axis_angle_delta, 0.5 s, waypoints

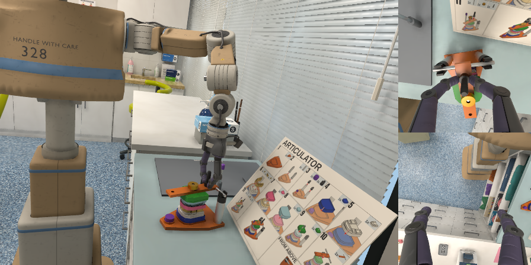R 285 -197 424, 0 0 -100, 0 100 0, 126, tips 0 -74 146, 0 74 147. L 420 432 122, 0 -1 -100, 100 9 0, 16, tips 0 15 145, 0 -17 146. Base. Camera 1106 102 509, -88 36 -30, 33 93 15

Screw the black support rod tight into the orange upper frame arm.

right position: 0.0 0.1 0.0
left position: 0.0 0.0 1.0; rotation: 0.99 -0.13 0.03 0.4; gripper: 2.9; thumb: 0.0 0.9 0.1; index: 0.0 -0.5 0.0
